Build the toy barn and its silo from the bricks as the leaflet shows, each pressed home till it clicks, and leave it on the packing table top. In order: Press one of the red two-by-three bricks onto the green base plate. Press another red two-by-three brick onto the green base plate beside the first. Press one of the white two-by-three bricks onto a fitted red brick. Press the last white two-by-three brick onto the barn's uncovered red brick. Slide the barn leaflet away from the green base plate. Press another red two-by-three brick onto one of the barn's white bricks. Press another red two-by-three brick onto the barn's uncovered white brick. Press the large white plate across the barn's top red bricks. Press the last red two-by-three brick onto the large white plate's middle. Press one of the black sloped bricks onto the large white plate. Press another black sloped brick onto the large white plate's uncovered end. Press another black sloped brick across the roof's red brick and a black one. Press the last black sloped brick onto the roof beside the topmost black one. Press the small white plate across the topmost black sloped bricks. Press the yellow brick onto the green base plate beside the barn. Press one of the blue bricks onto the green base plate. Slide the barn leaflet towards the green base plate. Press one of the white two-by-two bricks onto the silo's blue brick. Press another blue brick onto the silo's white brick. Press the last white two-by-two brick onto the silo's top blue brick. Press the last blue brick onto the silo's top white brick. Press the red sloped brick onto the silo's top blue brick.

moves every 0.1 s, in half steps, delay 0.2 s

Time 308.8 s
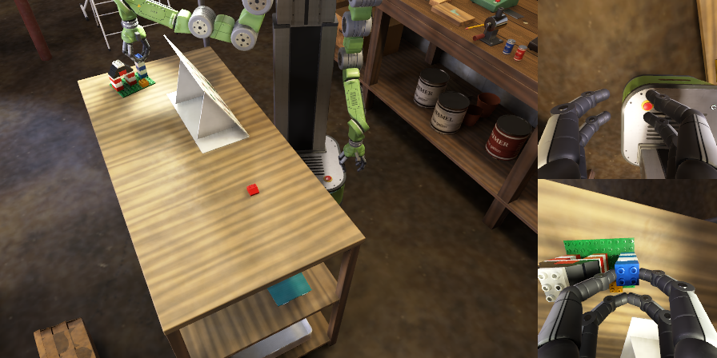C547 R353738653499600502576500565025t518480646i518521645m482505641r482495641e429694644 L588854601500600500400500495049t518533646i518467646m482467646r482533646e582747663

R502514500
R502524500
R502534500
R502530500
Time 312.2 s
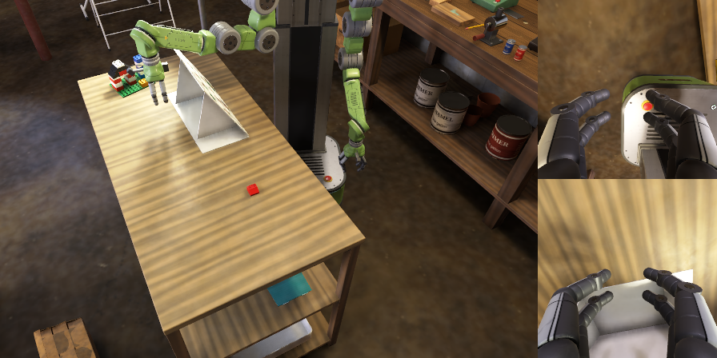C547 R394734571499600502462498593045t518470647i518531647m482530646r482470646e454696613 L588854601500600500400500495049t518533646i518467646m482467646r482533646e582747663

R581510400498450499500
R581510402498450499500
R583510403500450498500
R586512405498452500500
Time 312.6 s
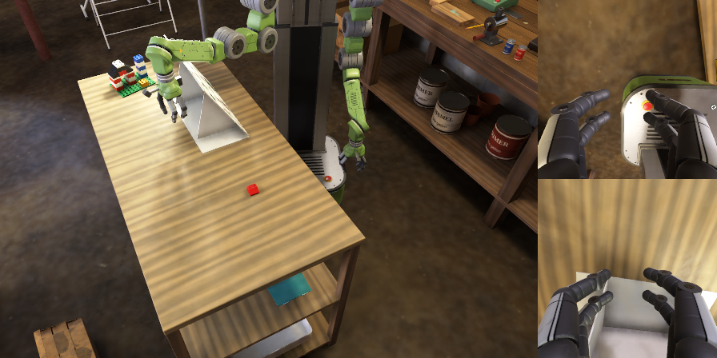C547 R411736548499600501430499571044t518470647i518531647m482530646r482470646e459696603 L588854600500600500400500495049t518533646i518467646m482467646r482533646e582747663

R588512404498452500500
R588512406498450499500
R589512408498450499500
R589514410498450499500
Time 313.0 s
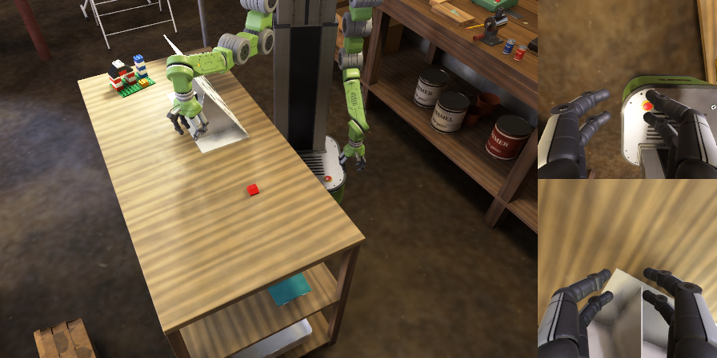C547 R433740524499600502406499535044t518470647i518531647m482530646r482470646e464695591 L588854600500600500400500495049t518533646i518467646m482467646r482533646e582747663

R592514412498450499500
R594516413498450499500
R595518415496450499500
R599524424496450499500
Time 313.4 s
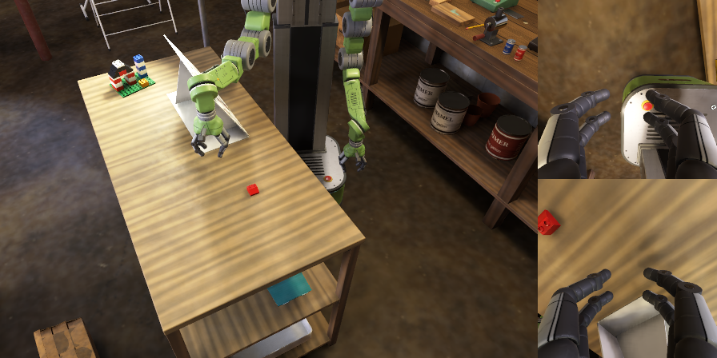C547 R453744504499600502400500497044t518470647i518531647m482530646r482470646e471693577 L588854600500600500400500495049t518533646i518467646m482467646r482533646e582747663

R602528436496450499500
R585530452498458499500
R562530468498472499500
R531518484496486499500
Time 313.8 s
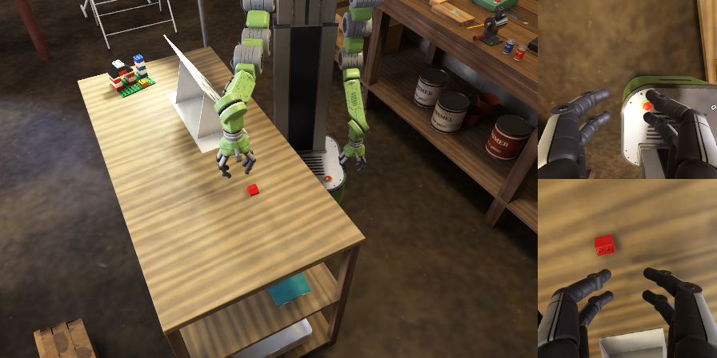C547 R472749491500600501406500465044t518470647i518531647m482530646r482470646e480690566 L588854600500600500400500495049t518533646i518467646m482467646r482533646e582747663

R507506496
R499500502
R499498502500500500500
hold
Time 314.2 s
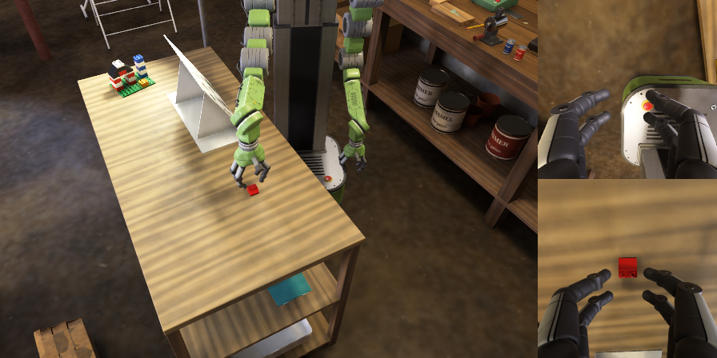C547 R478753487500600500410500456044t518470647i518531647m482530646r482470646e482691565 L588854600500600500400500495049t518533646i518467646m482467646r482533646e582747664

hold
hold
hold
R497498505
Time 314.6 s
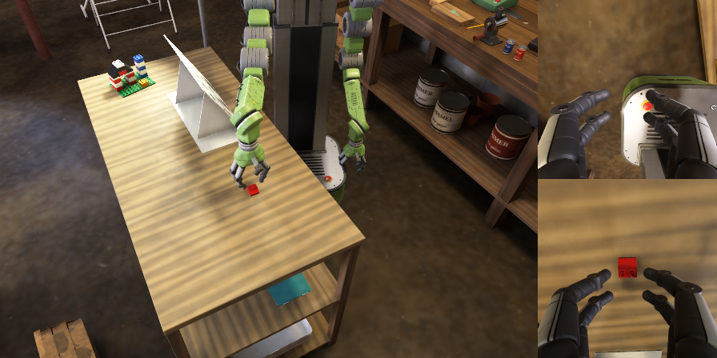C547 R478753487500600500410500456044t518470647i518531647m482530646r482470646e482690565 L588854600500600500400500495049t518533646i518467646m482467646r482533646e582747663

hold
R499498504
hold
hold
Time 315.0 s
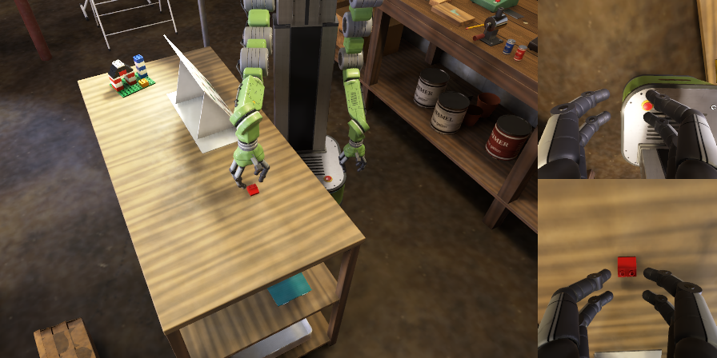C547 R478752488500600500410500456044t518470647i518531647m482530646r482470646e482691565 L588854601500600500400500495049t518533646i518467646m482467646r482533646e582747663

hold
R500514502
R499530502
R499534504
R499530502
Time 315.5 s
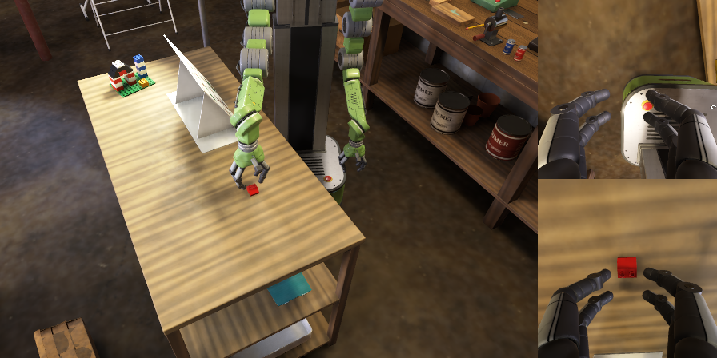C547 R478756488500600500410500456044t518470647i518531647m482530646r482470646e482692565 L588854601500600500400500495049t518533646i518467646m482467646r482533646e582747663

R500520502
hold
hold
hold
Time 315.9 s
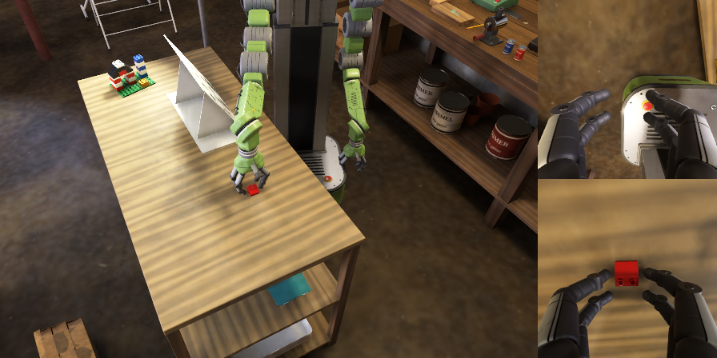C547 R478760488500600500410500456044t518470647i518531647m482530646r482470646e482694565 L588854600500600500400500495049t518533646i518467646m482467646r482533646e582747663

Rt501503500i500497500m500498500r500502500
Rt501509500i500491500m500492500r500508500
Rt500513500i500488500m500488500r500511500
Rt500512500i500488500m500488500r500511500
Rt500503500i500498500m500490500r500510500
Rt500511495i500483493m500488495r500512495
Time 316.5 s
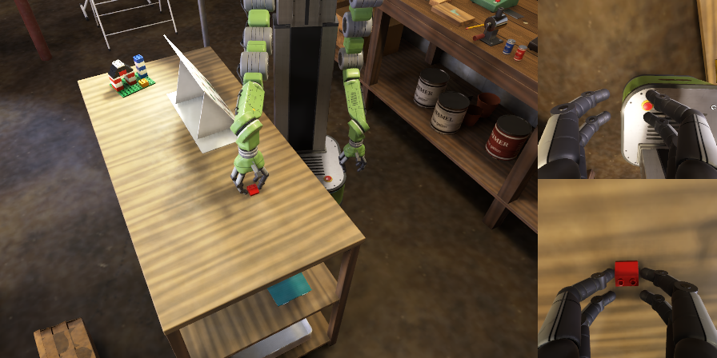C547 R478760488500600500410500456028t518479647i518523647m482522646r482478646e482694565 L588854600500600500400500495049t518533646i518467646m482467646r482533646e582747663

Rt500521489i500468484m500476487r500524487
R499494504t500529484i500458476m500469480r500531480
R490466511500508500500i500460478m500477486r500523486
R477440522500518500500t500530485i500458477m500478488r500522488
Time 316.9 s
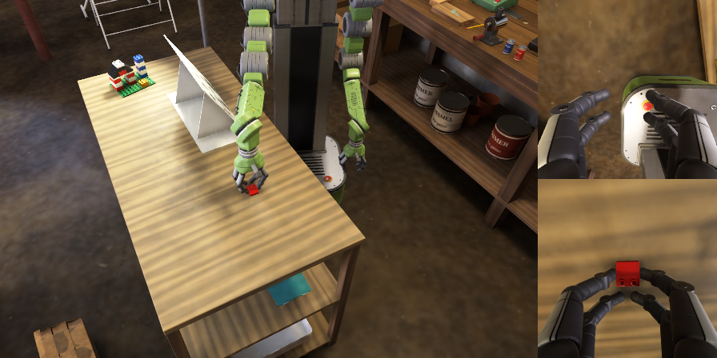C547 R478760488500600500410500456025t518481646i518522646m482505640r482495640e482694565 L588854600500600500400500495049t518533646i518467646m482467646r482533646e582747663

R446442548500542500500
R417458572500566500500
R403466583500578500500
R399468584502580500500
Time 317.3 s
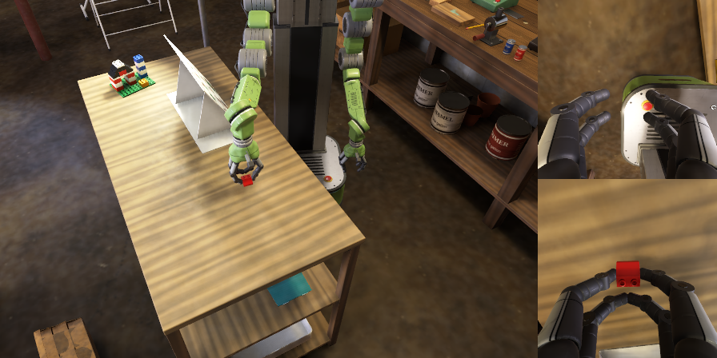C547 R469750495500600500402500478024t519481646i518522646m482505641r482495641e477696574 L588854600500600500400500495049t518533646i518467646m482467646r482533646e582747664

R401468584502578500500
R403468583502578500500
R401468584502580500500
R402468586502580500500
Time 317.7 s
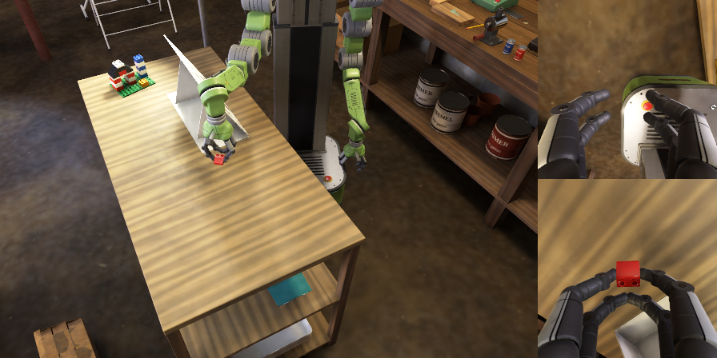C547 R445742515500600499410501543024t519481646i518522646m482505641r482495641e469699587 L588854600500600500400500495049t518533646i518467646m482467646r482533646e582747663

R403472590504578501500
R405478591504578501500
R408484595502578500500
R411488598500578500500
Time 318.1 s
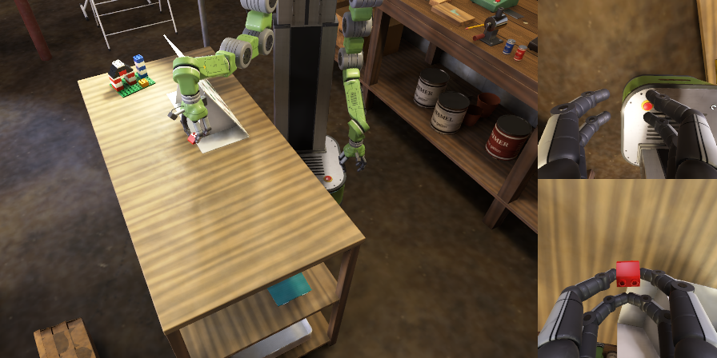C547 R427737531500600499443501582024t519481646i518522646m482505641r482495641e461698597 L588854601500600500400500495049t518533646i518467646m482467646r482533646e582747663

R413490600502578501500
R414490601502576501500
R411490600502576500500
R411492600502576500500
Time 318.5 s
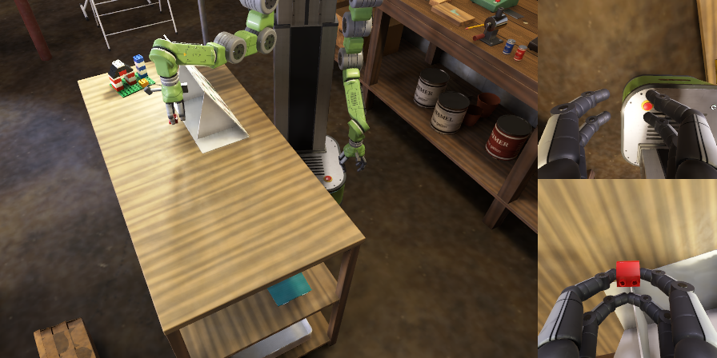C547 R407734552500600499498501600024t519481646i518522646m482505641r482495641e455699607 L588854601500600500400500495049t518533646i518467646m482467646r482533646e582747663

R413492600502576501500
R415490599500576502500
R415488599500576502500e456484531
R416490601500576500500e457474533 Le501498496
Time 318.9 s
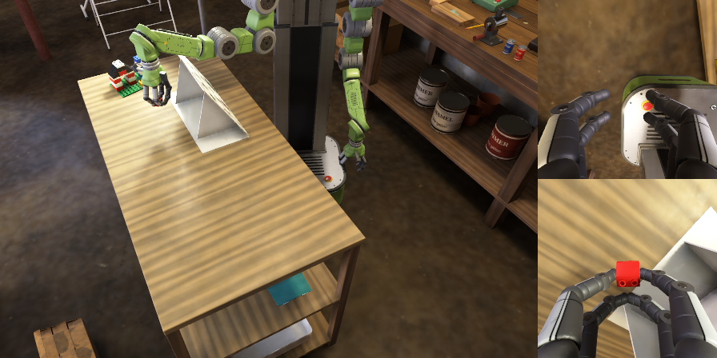C547 R385733576500600499559500581024t519481646i518522646m482505641r482495641e446698614 L588854600500600500400500495049t518533646i518467646m482467646r482533646e582747663

R422490603500576502500e458474537
R430490610500576502500e462476538 Le500500500
R442488615500576502500e465484543
R451490621502576501500e468494545
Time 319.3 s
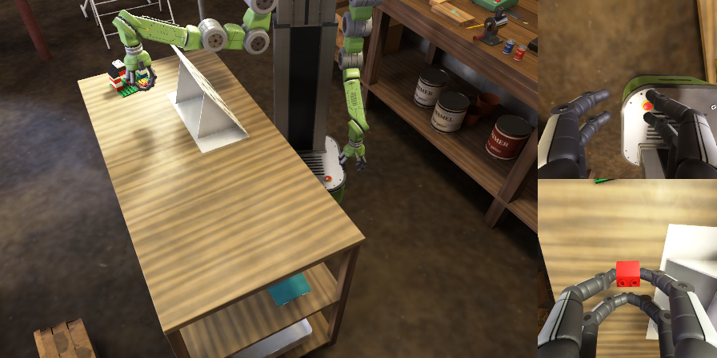C547 R369731596500600500591500541024t519481646i518522646m482505641r482495641e437692622 L588854601500600500400500495049t518533646i518467646m482467646r482533646e582747663

R456490622502578501500e469492549
R458490623500578502500e469488549
R458490623500576502500
R458492622500574502500
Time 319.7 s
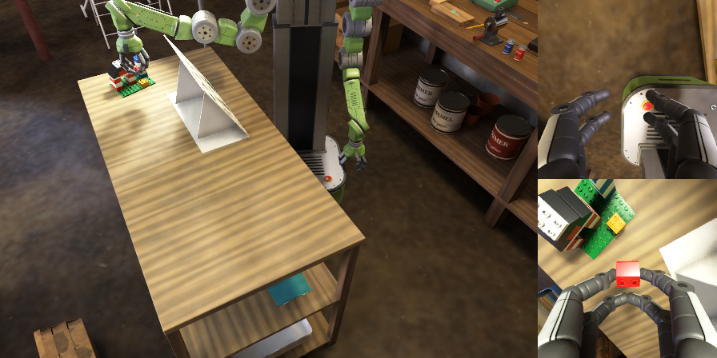C547 R357729626500600500597500476024t519481646i518522646m482505641r482495641e430690633 L588854601500600500400500495049t518533646i518467646m482467646r482533646e582747663

R460494615500572502500e459492551
R465500601500564500500e466488545
R480516561500538502500
R495530522502514501500
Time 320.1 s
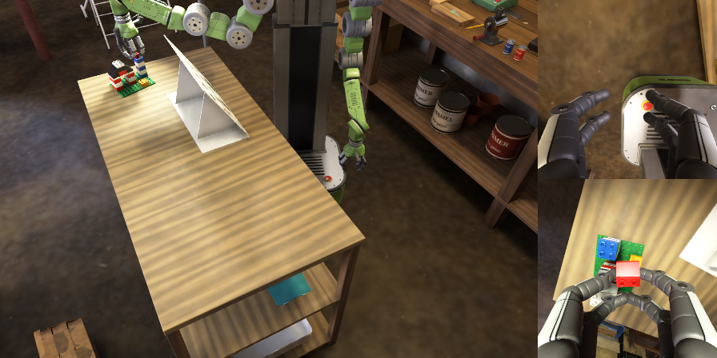C547 R349728649500600499575500434024t519481646i518522646m482505641r482495641e421688644 L588854601500600500400500495049t518533646i518467646m482467646r482533646e582747663

R502522500
hold
hold
hold
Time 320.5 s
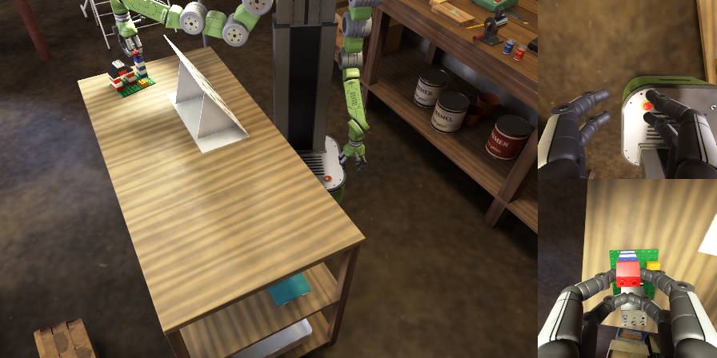C547 R347733654500600500567500425024t519481646i518522646m482505641r482495641e421691645 L588854601500600500400500495049t518533646i518467646m482467646r482533646e582747663

hold
hold
hold
R503500497
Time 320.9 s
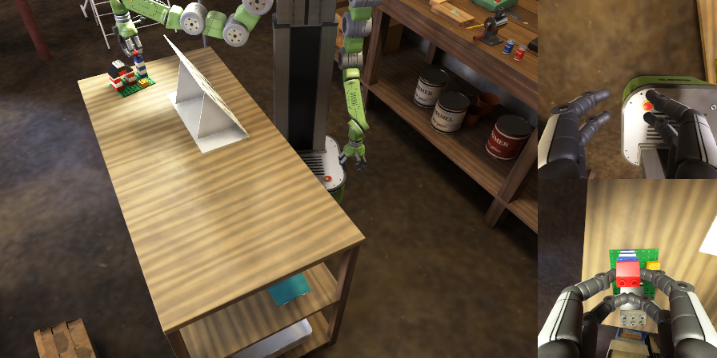C547 R347733654500600500567500426024t519481646i518522646m482505641r482495641e421691645 L588854601500600500400500495049t518533646i518467646m482467646r482533646e582747663

hold
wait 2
R502500501
R503502503500502500500
R503502503
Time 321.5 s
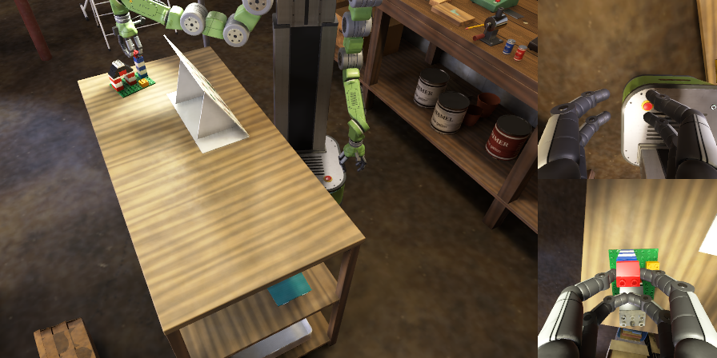C547 R347733654500600500567500426024t519481646i518522646m482505641r482495641e421691645 L588854601500600500400500495049t518533646i518467646m482467646r482533646e582747663

hold
R502502500
R502504500
R502508500
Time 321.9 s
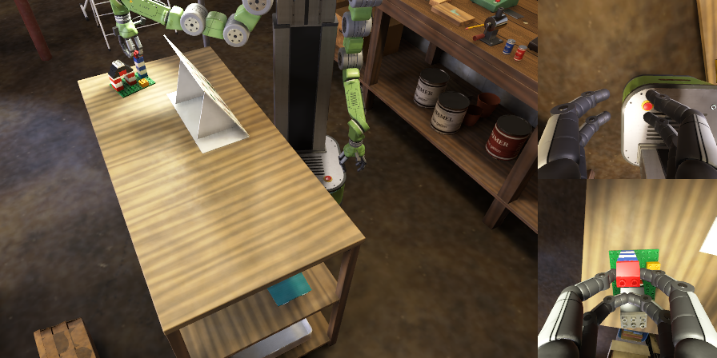C547 R347734654500600500566500425024t519481646i518522646m482505641r482495641e421692645 L588854601500600500400500495049t518533646i518467646m482467646r482533646e582747663

R502512500
R502520500
R502530500
R502526500
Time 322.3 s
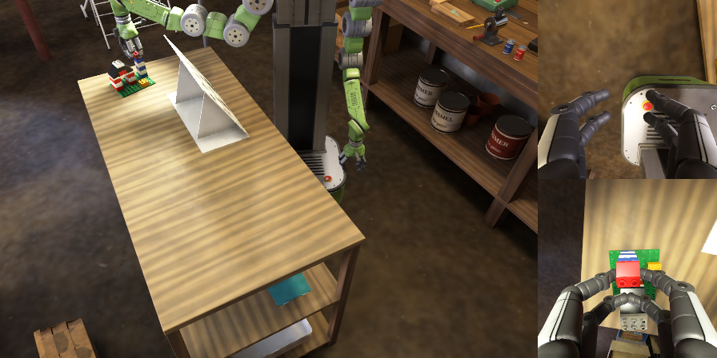C547 R347735654499600500566501425024t518481646i518522646m482505641r482495641e421693645 L588854601500600500400500495049t518533646i518467646m482467646r482533646e582747663

R502524500
R502514500
R502504500
R502504500
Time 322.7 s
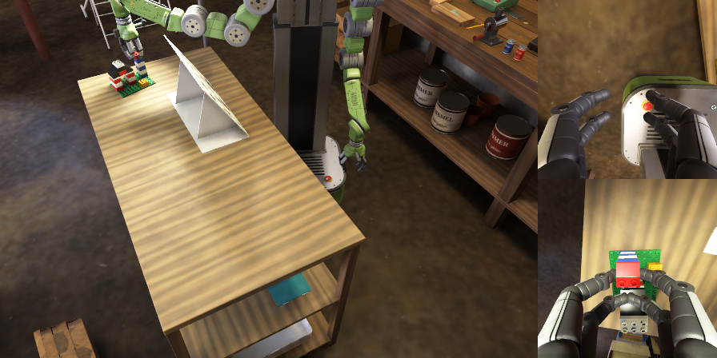C547 R347735654499600501566501425024t518481646i518522646m482505641r482495641e421693645 L588854601500600500400500495049t518533646i518467646m482467646r482533646e582747663

hold
hold
R502500500t500516494i500477492m500488494r500512494
R502498500t500501500i500499500m500499500r500501500
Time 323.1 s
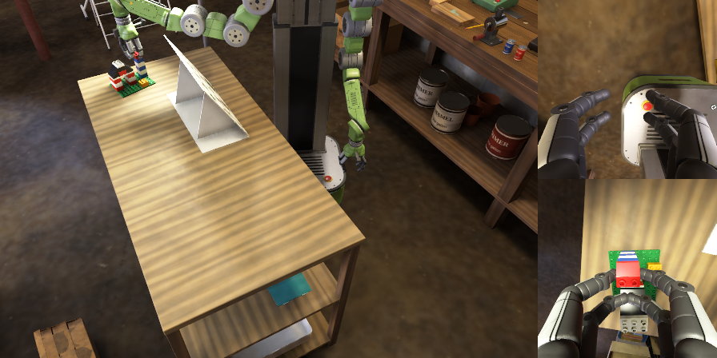C547 R347735654500600500566500425025t518481646i518522646m482505641r482495641e421693645 L588854601500600500400500495049t518533646i518467646m482467646r482533646e582747663

Rt500499500i500501500m500501500r500499500
Rt500499500i500501500m500501500r500499500
Rt500499499i500501499m500501499r500499499
R504494499t500498500i500502500m500502500r500498500
R507470494t500491500i500508500m500515503r500485503
R514448482t500484500i500512500m500523504r500478504
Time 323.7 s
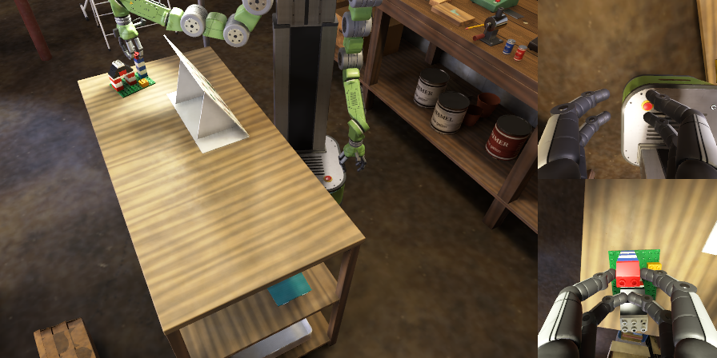C547 R347735654500600500566500425030t518478646i518525646m482507642r482492641e421693645 L588854601500600500400500495049t518533646i518467646m482467646r482533646e582747663

R536454452i500509500m500522504r500479504
R558474424t500495500i500504500r500486502e551490465 Le500498500
R566484410t500502500m500507501r500492501e558496461
R564486410e555496462 Le501498498
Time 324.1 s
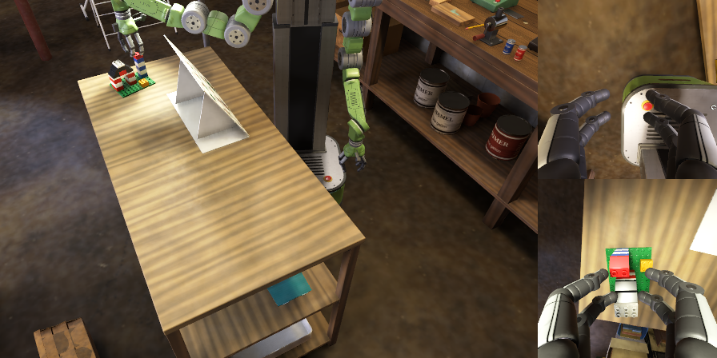C547 R354727644499600500566501425055t518463646i518535646m482530646r482470646e428689640 L588854601500600500400500495049t518533646i518467646m482467646r482533646e582747663

R556488425m500502500e544500471
R542492444
R523494470
hold
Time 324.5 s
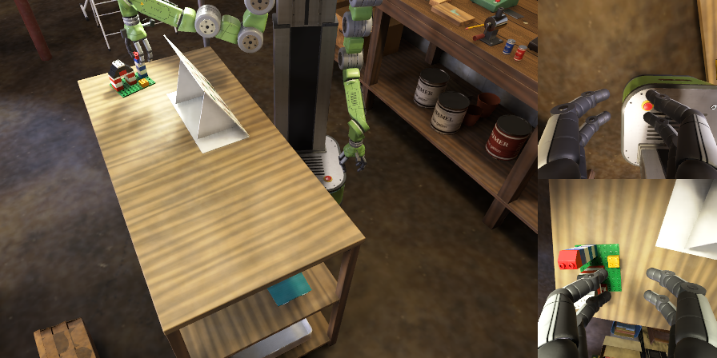C547 R366724628499600501566501425052t518466646i518535646m482533646r482467646e438689634 L588854600500600500400500495049t518533646i518467646m482467646r482533646e582747663

R502500500
hold
hold
hold
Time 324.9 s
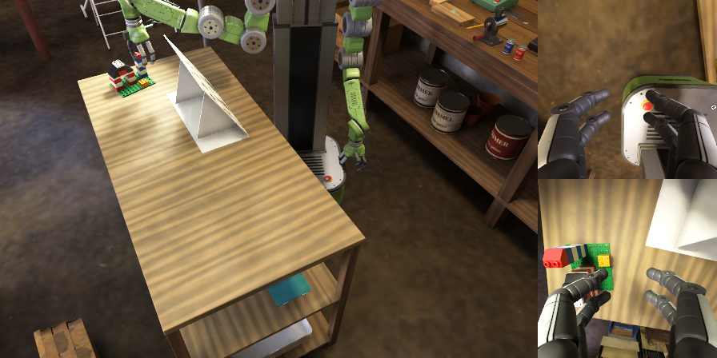C547 R366724627500600500566500425052t518466646i518535646m482533646r482467646e438689633 L588854601500600500400500495049t518533646i518467646m482467646r482533646e582747663

hold
hold
hold
hold
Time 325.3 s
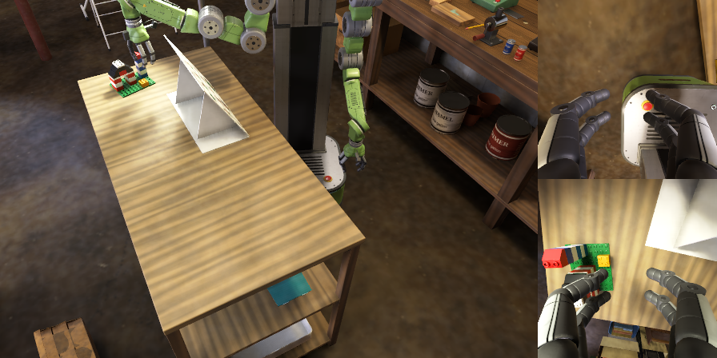C547 R367724626500600500566500425052t518466646i518535646m482533646r482467646e438689633 L588854601500600500400500495049t518533646i518467646m482467646r482533646e582747663

hold
hold
hold
hold
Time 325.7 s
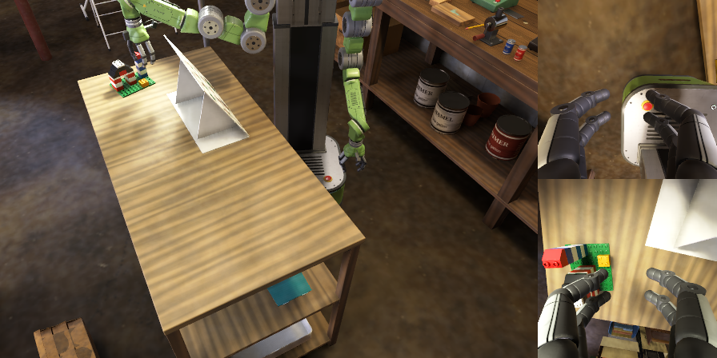C547 R367724627500600500566500425052t518466646i518535646m482533646r482467646e438689633 L588854601500600500400500495049t518533646i518467646m482467646r482533646e582747663

done
